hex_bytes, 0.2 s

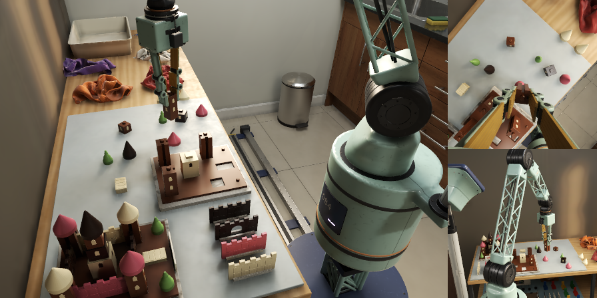R -169 493 943, -2 100 2, 65 -1 76, 32. Base. Camera 1454, 0 60 80, 100 0 0

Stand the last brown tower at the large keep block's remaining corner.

56372078E7FD7FE4FED55800800800
